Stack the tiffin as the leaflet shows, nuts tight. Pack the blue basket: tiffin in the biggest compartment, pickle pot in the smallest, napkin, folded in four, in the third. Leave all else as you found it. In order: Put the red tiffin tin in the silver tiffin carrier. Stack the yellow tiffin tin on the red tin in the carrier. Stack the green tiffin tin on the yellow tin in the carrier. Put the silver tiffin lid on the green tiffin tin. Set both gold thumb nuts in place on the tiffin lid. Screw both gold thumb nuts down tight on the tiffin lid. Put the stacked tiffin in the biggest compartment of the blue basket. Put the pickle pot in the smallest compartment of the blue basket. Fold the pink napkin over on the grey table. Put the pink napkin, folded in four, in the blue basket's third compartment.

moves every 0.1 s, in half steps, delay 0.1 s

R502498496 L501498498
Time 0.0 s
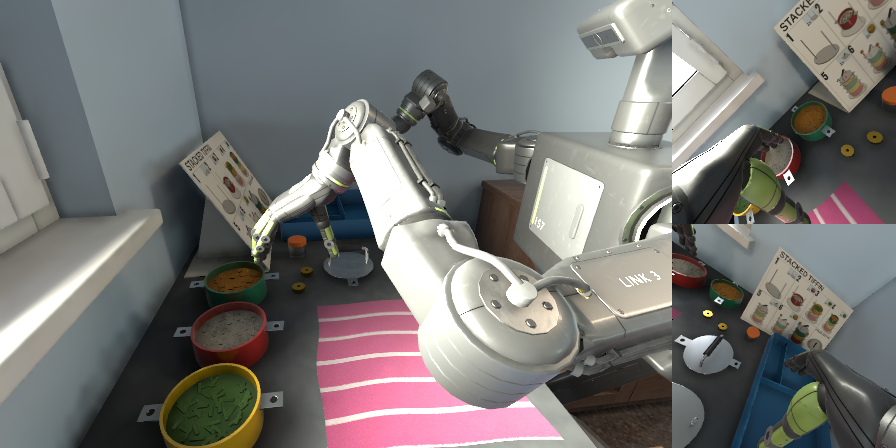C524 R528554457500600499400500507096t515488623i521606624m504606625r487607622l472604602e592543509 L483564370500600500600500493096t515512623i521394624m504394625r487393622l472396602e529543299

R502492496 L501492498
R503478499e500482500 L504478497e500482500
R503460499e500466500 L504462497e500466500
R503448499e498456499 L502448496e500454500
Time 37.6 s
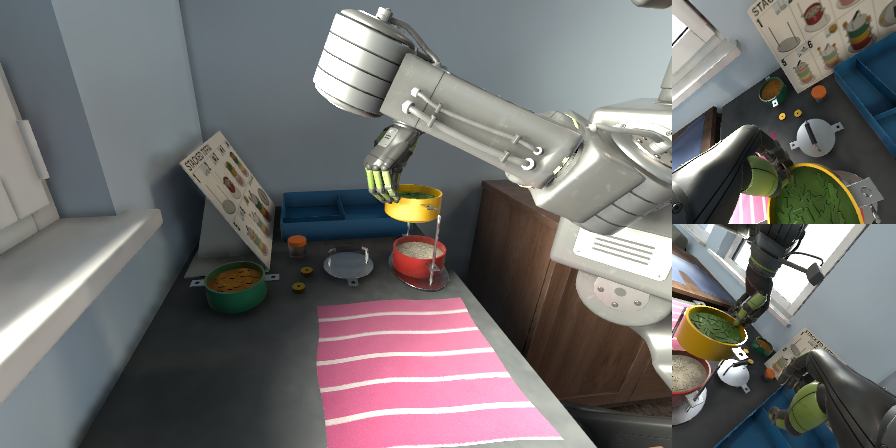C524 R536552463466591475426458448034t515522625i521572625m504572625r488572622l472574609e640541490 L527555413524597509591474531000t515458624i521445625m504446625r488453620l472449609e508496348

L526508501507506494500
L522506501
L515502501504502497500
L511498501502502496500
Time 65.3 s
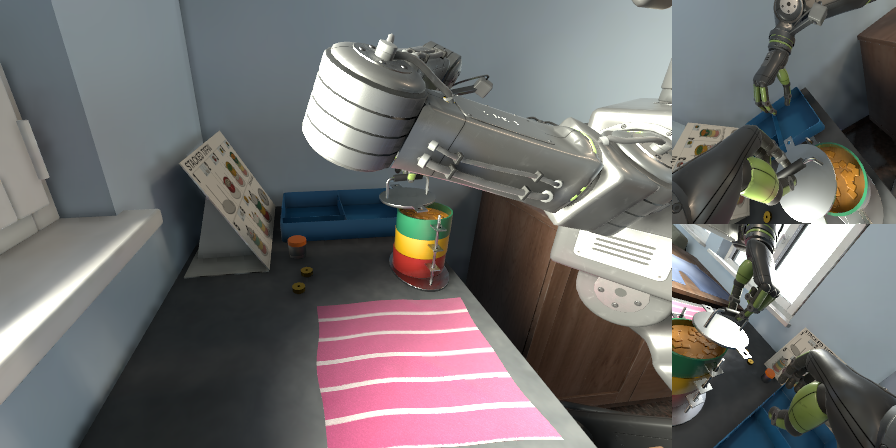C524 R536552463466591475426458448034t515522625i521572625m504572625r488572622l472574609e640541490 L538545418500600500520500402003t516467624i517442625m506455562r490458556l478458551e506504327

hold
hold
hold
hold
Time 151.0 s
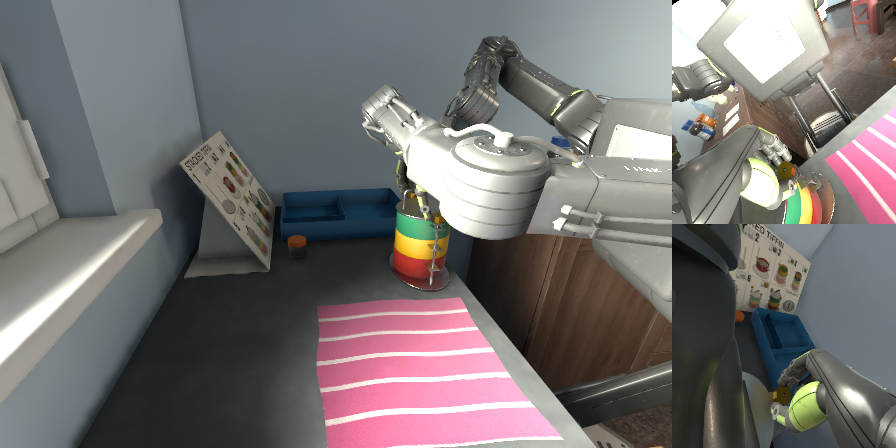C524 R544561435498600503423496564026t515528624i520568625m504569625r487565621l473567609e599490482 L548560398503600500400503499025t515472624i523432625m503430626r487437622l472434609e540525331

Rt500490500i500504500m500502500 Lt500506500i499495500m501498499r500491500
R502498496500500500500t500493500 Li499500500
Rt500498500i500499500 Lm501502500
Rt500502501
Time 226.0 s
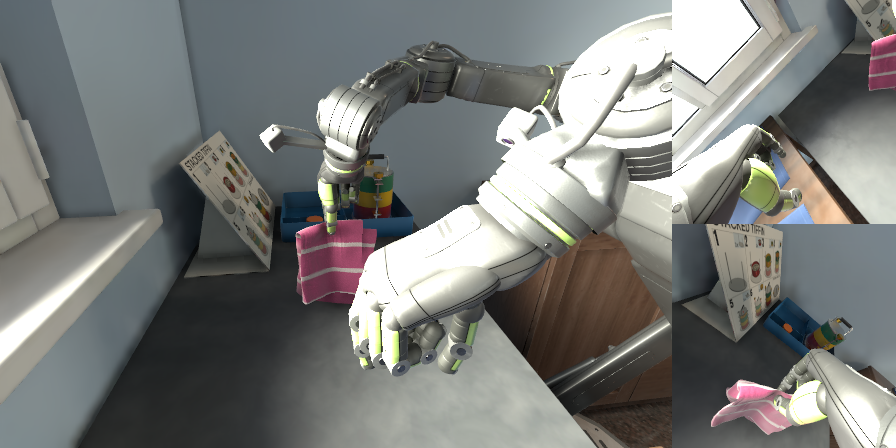C524 R497558386499600499487501599000t515539623i516554624m507545562r490543556l478542551e543498422 L514551300500600500600500493031t515485625i515421626m506456574r490459566l479461560e591500242

R487466593e512468563
R486474595e515478567
R485480597e517488568
R485484597e517494563
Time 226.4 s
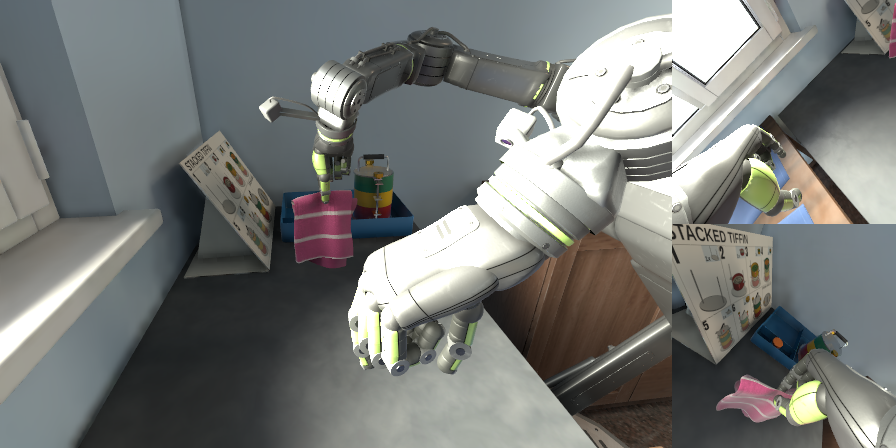C524 R493552406500600499487501599000t515539623i516554624m507545562r490543556l478542551e545491436 L514551300500600500600500492031t515485625i515421626m506456574r490459566l479461560e591500242

R485490597e518496559
R487496598e519500558
R485496599e521502554
R485498599e521504550
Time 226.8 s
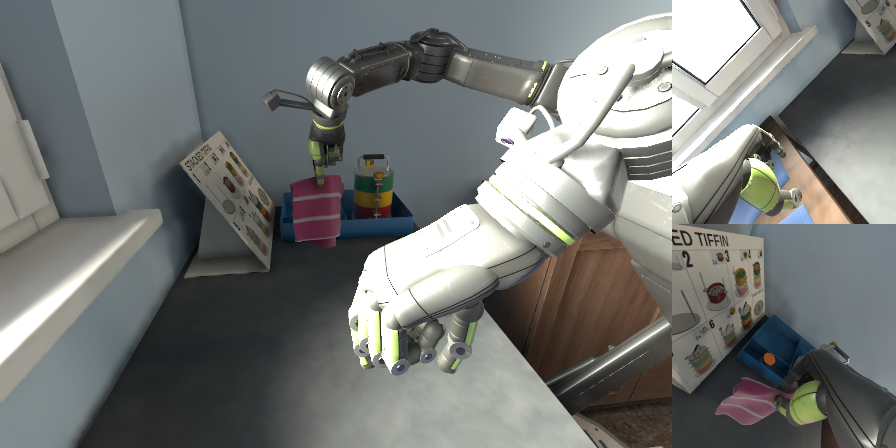C524 R490550426500600499487501599000t515539623i516554624m507545562r490543556l478542551e550490450 L514551300500600500600500492031t515485625i515421626m506456574r490459566l479461560e591500242

R485498597502502501500e522502543
R487498598
R486498595
R486500591
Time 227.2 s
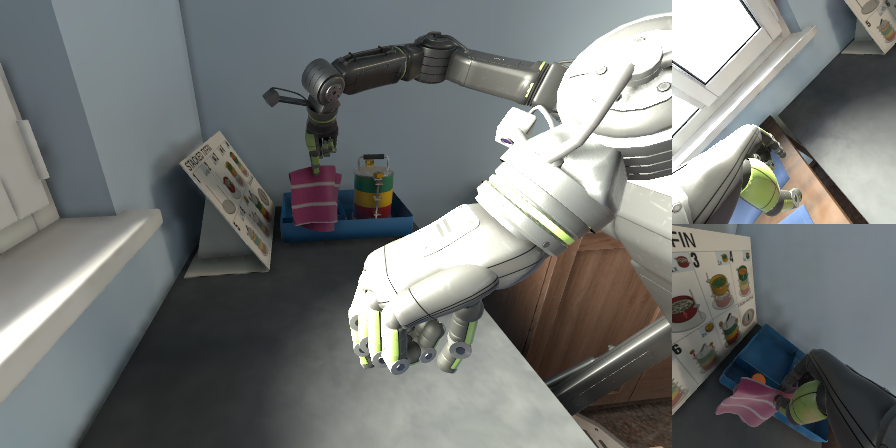C524 R486550447500600499488501599000t515539623i516554624m507545562r490543556l478542551e555490460 L514551300500600500600500492031t515485625i515421626m506456574r490459566l479461560e591500242

R487498584
R489498576
R490498568
R493498558e507500510
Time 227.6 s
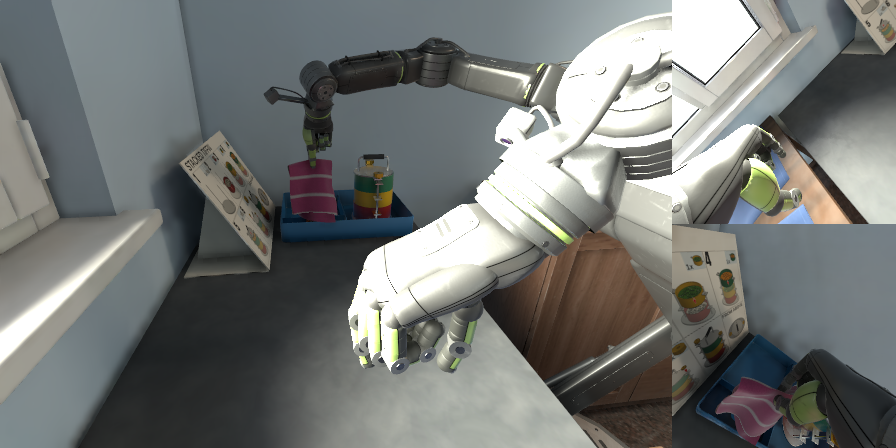C524 R483550465500600499488501599000t515539623i516554624m507545562r490543556l478542551e558493467 L514551300500600500600500492031t515485625i515421626m506456574r490459566l479461560e591500242

R494496550
R495496539
R497498534
R498496523
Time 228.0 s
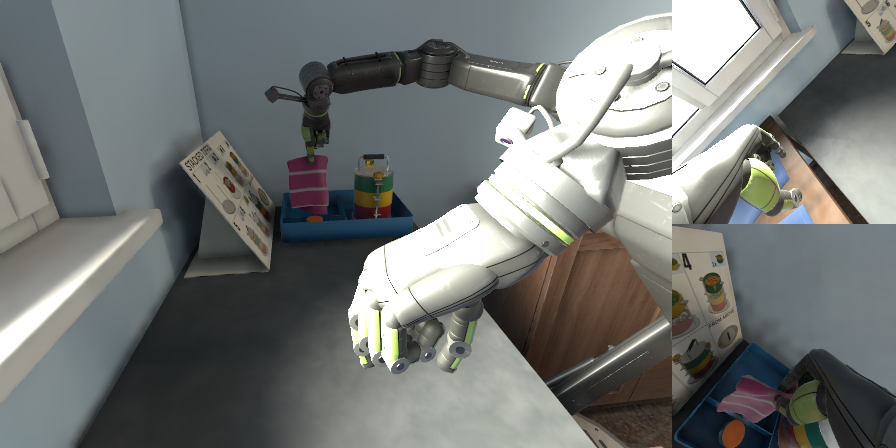C524 R481550476500600500488500599000t515539623i516554624m507545562r490543556l478542551e560493469 L514551300500600500600500492031t515485625i515421626m506456574r490459566l479461560e591500242

R499496517
hold
hold
R503498499
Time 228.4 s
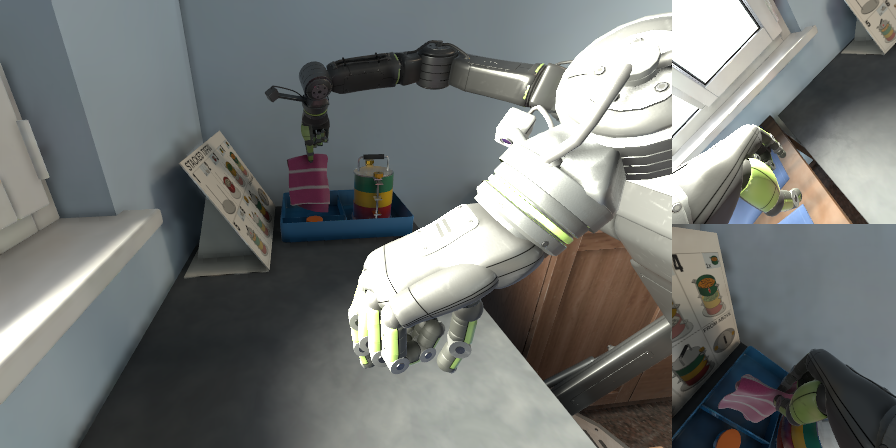C524 R481550479500600500488500599000t515539623i516554624m507545562r490543556l478542551e560494470 L514551300500600500600500492031t515485625i515421626m506456574r490459566l479461560e591500242

hold
hold
hold
hold
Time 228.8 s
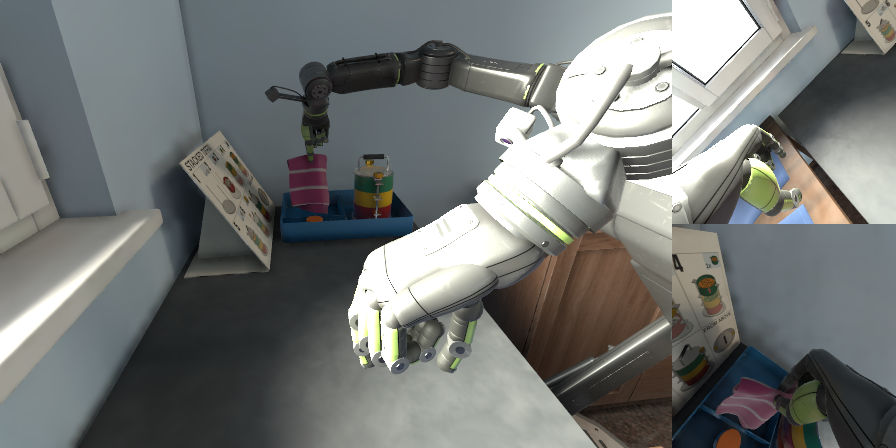C524 R481550479500600500488500599000t515539623i516554624m507545562r490543556l478542551e560494470 L514551300500600500600500492031t515485625i515421626m506456574r490459566l479461560e591500242

hold
hold
R504498497
hold
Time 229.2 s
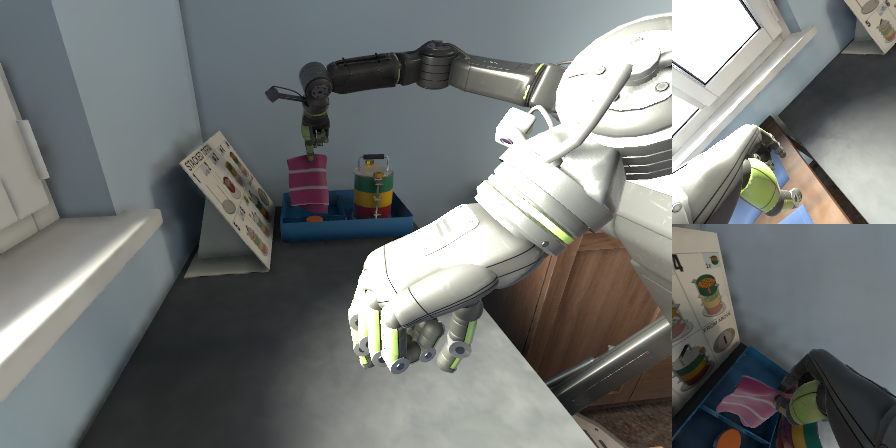C524 R481550479500600500488500599000t515539623i516554624m507545562r490543556l478542551e560494470 L514551300500600500600500492031t515485625i515421626m506456574r490459566l479461560e591500242

R503496499
hold
hold
hold
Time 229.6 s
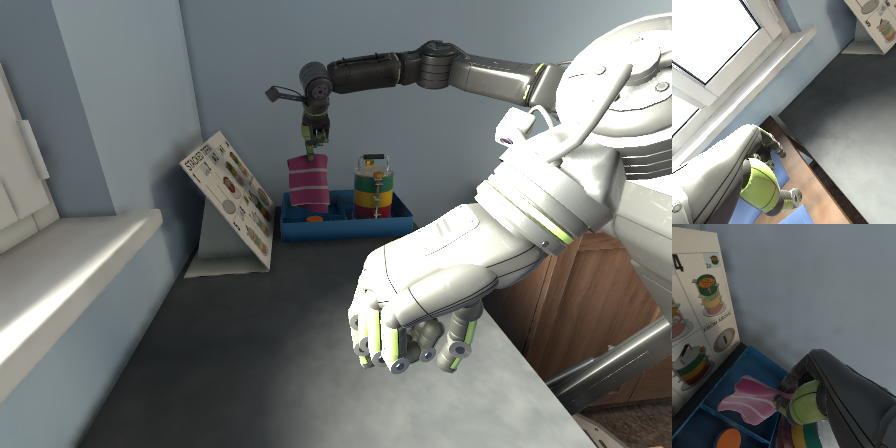C524 R481550478500600500488500599000t515539623i516554624m507545562r490543556l478542551e560494470 L514551300500600500600500492031t515485625i515421626m506456574r490459566l479461560e591500242

hold
hold
hold
hold
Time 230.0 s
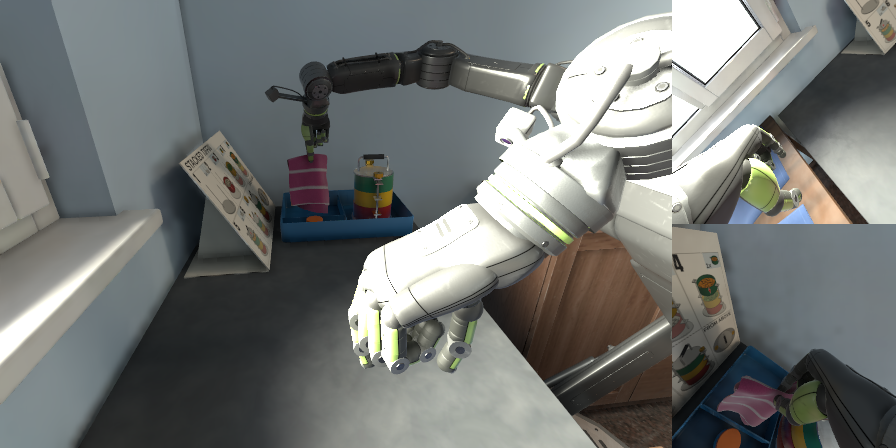C524 R481550478500600500488500599000t515539623i516554624m507545562r490543556l478542551e560494470 L514551300500600500600500492031t515485625i515421626m506456574r490459566l479461560e591500242

hold
hold
hold
hold
R498512510
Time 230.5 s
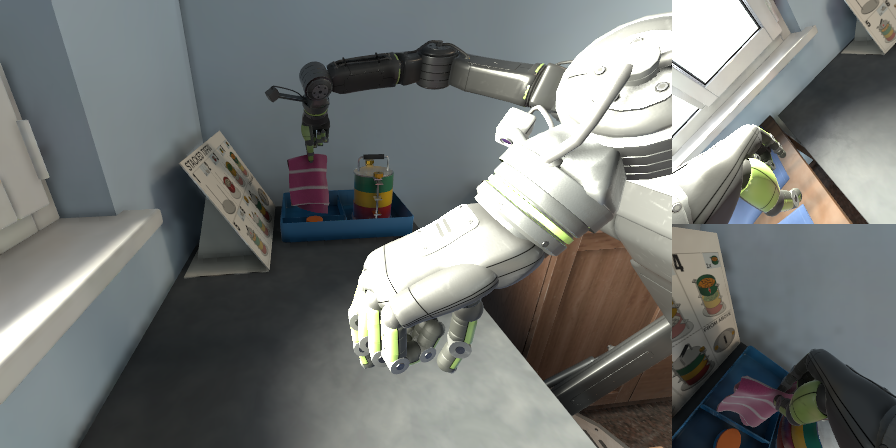C524 R481550478500600500488500599000t515539623i516554624m507545562r490543556l478542551e560494470 L514551300500600500600500492031t515485625i515421626m506456574r490459566l479461560e591500242

R493528519
R494542517
R498548510
R501552507503500499500
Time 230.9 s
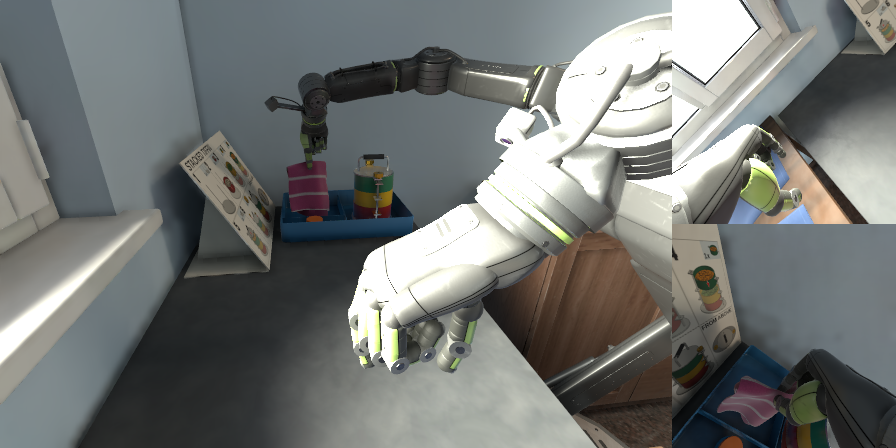C524 R480557481500600500489500599000t515539623i516554624m507545562r490543556l478542551e559497469 L514551300500600500600500492031t515485625i515421626m506456574r490459566l479461560e591500242

R501552512504500500500
R500546520506500501500
R499540530508500502500e493518492
R499538535510500502500
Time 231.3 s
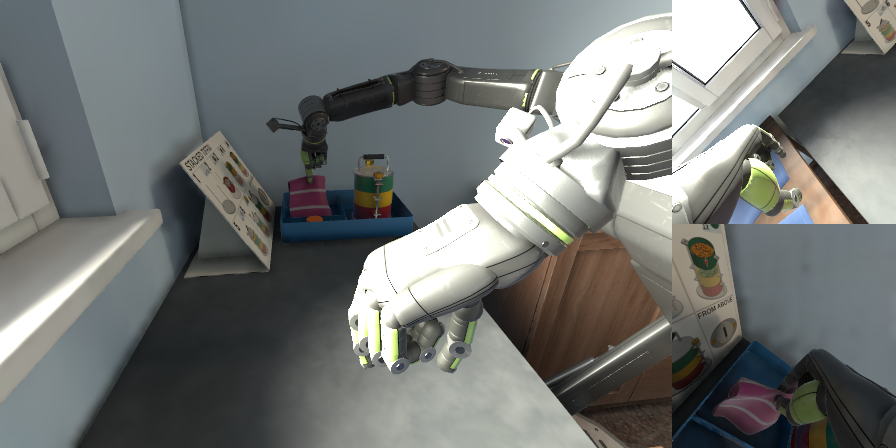C524 R479568485500600503489497599000t515539623i516554624m507545562r490543556l478542551e558503469 L514551300500600500600500492031t515485625i515421626m506456574r490459566l479461560e591500242

R498536537512500503500
R497538539513500501500
R498538537514500502500
R497538534516500503500
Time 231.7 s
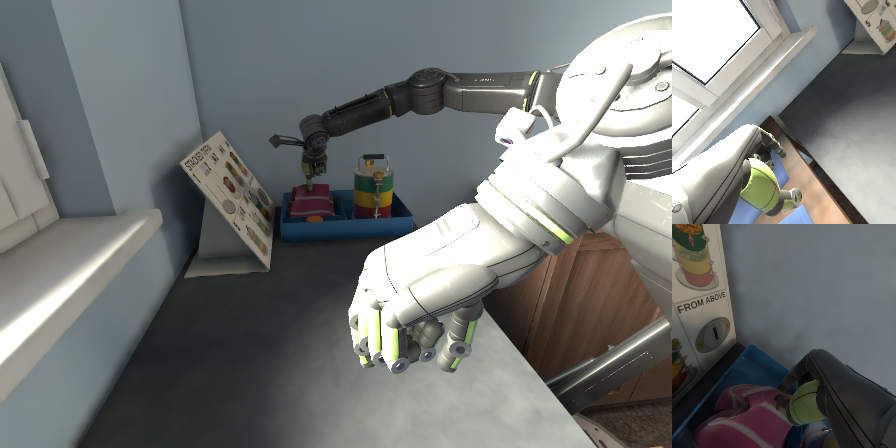C524 R478577494499599512489488599000t515539623i516554624m507545562r490543556l478542551e556508467 L514551300500600500600500492031t515485625i515421626m506456574r490459566l479461560e591500242

R498538532516500503500
R500540529517500501500
R499542526519500502500
R499538522516500503500
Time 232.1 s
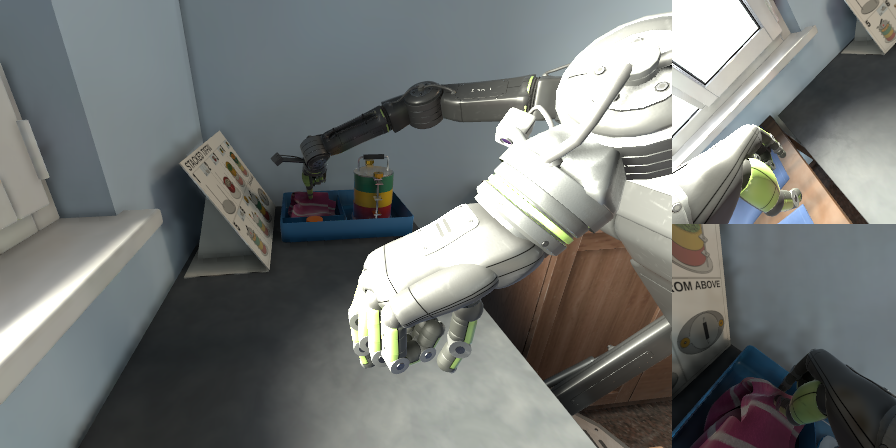C524 R478586501498597524489476596000t515539623i516554624m507545562r490543556l478542551e554515463 L514551300500600500600500492031t515485625i515421626m506456574r490459566l479461560e591500242

R499534515514500502500
R501524512512500503500
R501516507508500502500
R502506505
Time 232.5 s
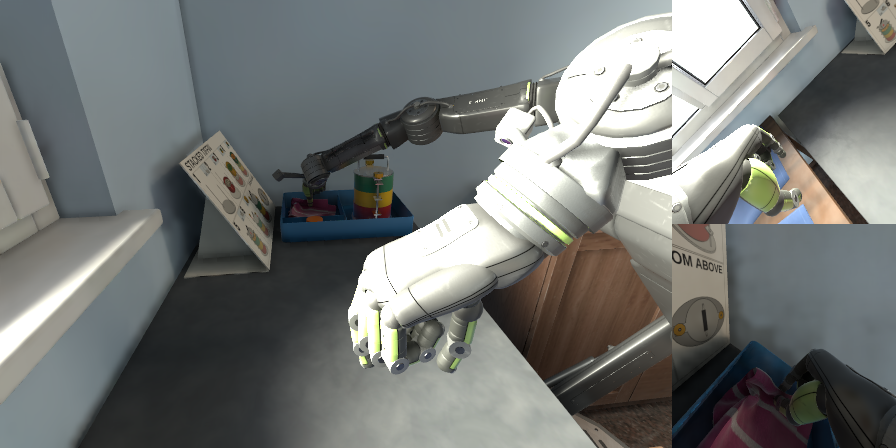C524 R477593505496594533489467594000t515539623i516554624m507545562r490543556l478542551e552524458 L514551300500600500600500492031t515485625i515421626m506456574r490459566l479461560e591500242

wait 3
Rt501507498i501494498m500500501r500500501l500500501
Rt500499500i500501500m500500504r500499502
Rt500490501i499510501m499500506r500498505l500499504
R503496499t500487501i499513501m499499506r500498508l501498505
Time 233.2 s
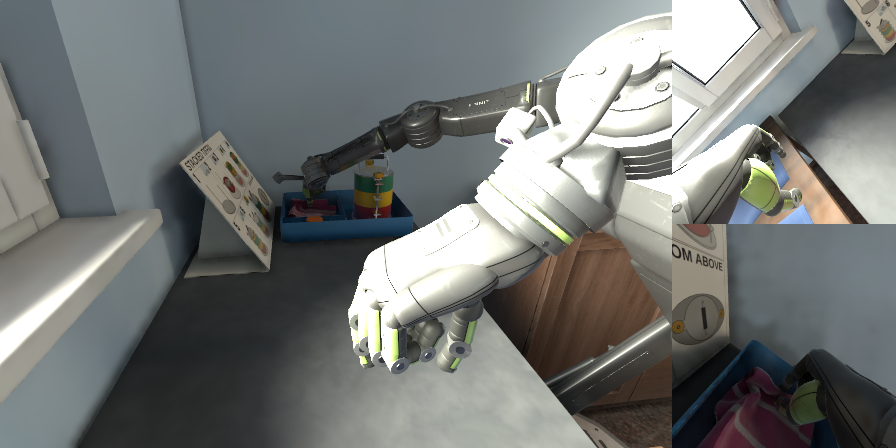C524 R477594505497594534490466593000t515539623i516554624m507545564r490542557l478542552e552526456 L514551300500600500600500492031t515485625i515421626m506456574r490459566l479461560e591500242

Ri499511501r500499507
Rm500500502
Rm500500502r500500502l500500502
Rm500500502
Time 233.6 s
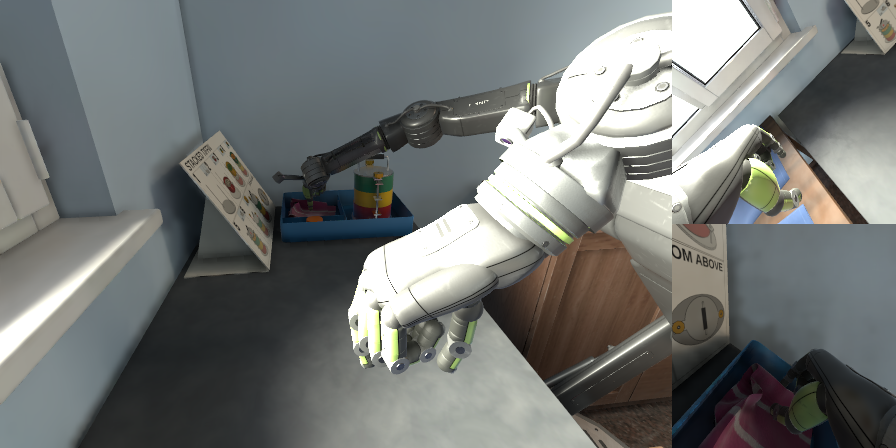C524 R477594505497594534489466593014t515527624i515567626m506544570r490540565l479540557e552526456 L514551300500600500600500493031t515485625i515421626m506456574r490459566l479461560e591500242

Rm500500502l500500502
Rm500500502
R503496499m500500502
Rm500500502l501499501
hold
R502496501
R503480499
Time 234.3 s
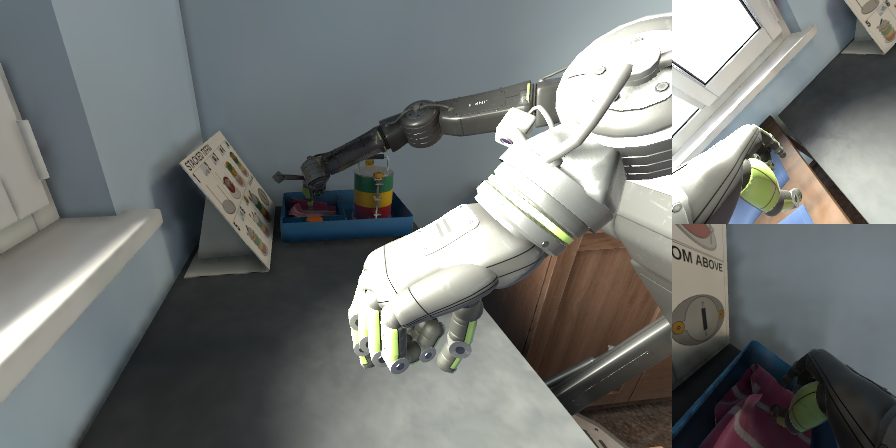C524 R477594505497594534490466593015t515526624i515568626m506544574r490540566l479539560e552525456 L514551300500600500600500492031t515485625i515421626m506456574r490459566l479461560e591500242

R504454497
R504422500
R504394500
R504374500
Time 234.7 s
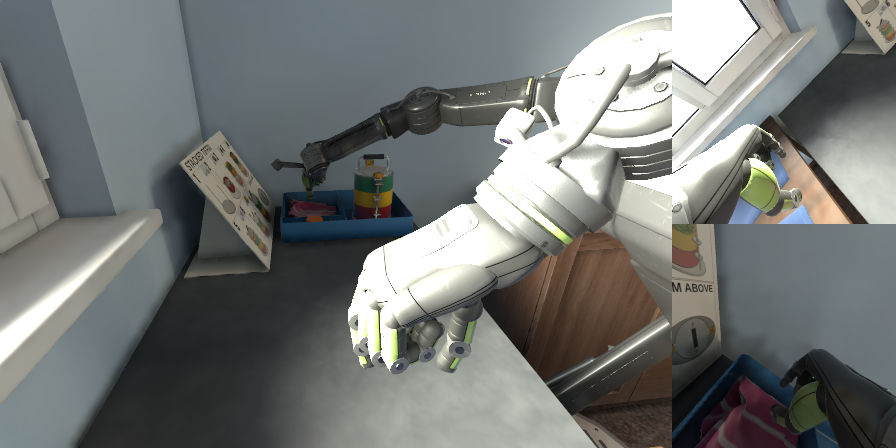C524 R477582505496594534489466593015t515526624i515568626m506544574r490540566l479539560e553518461 L514551300500600500600500492031t515485625i515421626m506456574r490459566l479461560e591500242

R504370497500498500500
R509380476496490498500e527428532
R517398444494478495500e536428537
R525424414491466491500e544440538
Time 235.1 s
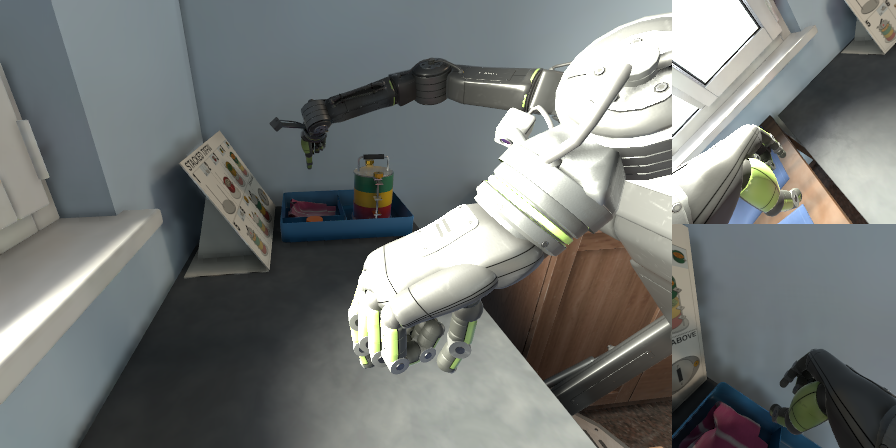C524 R478556501495595532484467593015t515526624i515568626m506544574r490540566l479539560e559502470 L514551300500600500600500492031t515485625i515421626m506456574r490459566l479461560e591500242

R529452392487456490500
R532474380485452489500
R532478376485450489500
R531480378484450488500e522482515
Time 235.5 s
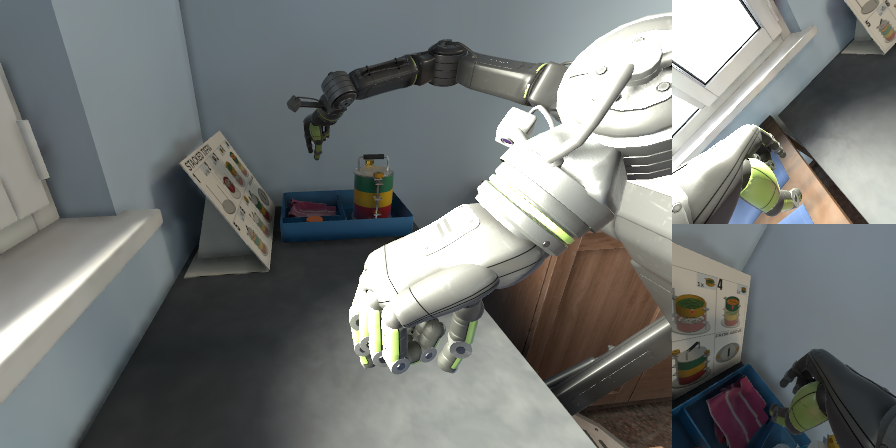C524 R484546478493597522453477585015t515526624i515568626m506544574r490540566l479539560e568493478 L514551300500600500600500492031t515485625i515421626m506456574r490459566l479461560e591500242

R532480376484450488500e514480507
R531480378484452488500e508484502
R529480381485452489500e502486496
R526480393486456491500e500488496
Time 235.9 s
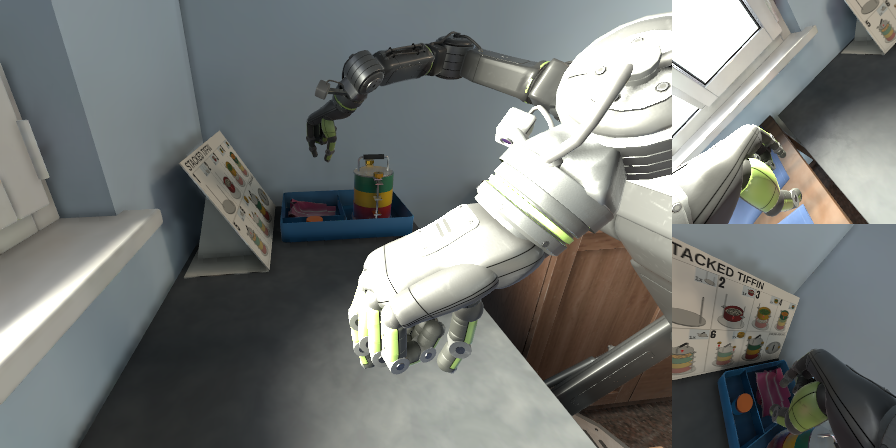C524 R490542452495599510424490564015t515526624i515568626m506544574r490540566l479539560e572489480 L514551300500600500600500492031t515485625i515421626m506456574r490459566l479461560e591500242

R522484411488464492500e496492494
R517488435490472493500e494494493
R512490455493482497500
R507494475496490498500
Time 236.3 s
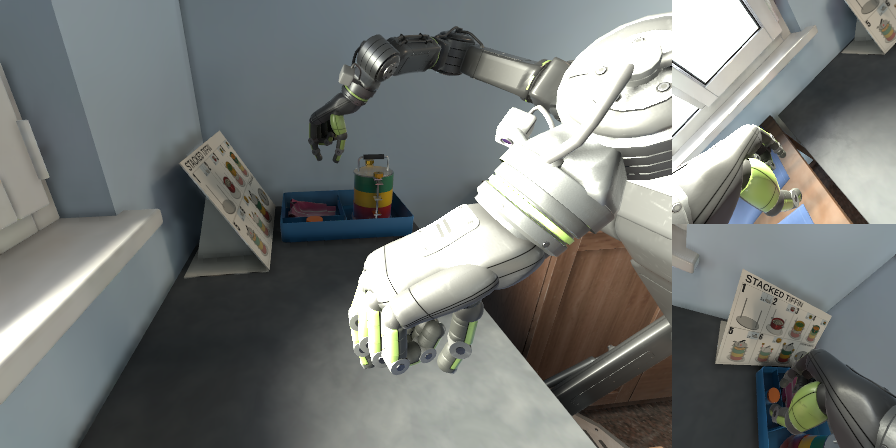C524 R494539434499600502410498544015t515526624i515568626m506544574r490540566l479539560e571487479 L514551300500600500600500492031t515485625i515421626m506456574r490459566l479461560e591500242

R504498491
hold
hold
hold
